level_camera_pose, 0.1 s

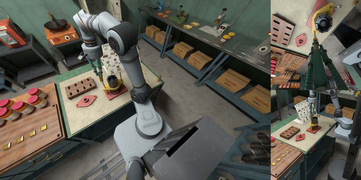R -251 465 448, -7 99 -13, 95 11 30, 22. Base. Camera 747, 0 83 55, 100 0 0
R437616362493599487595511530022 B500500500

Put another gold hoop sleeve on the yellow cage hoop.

R437617361496600494595506531015
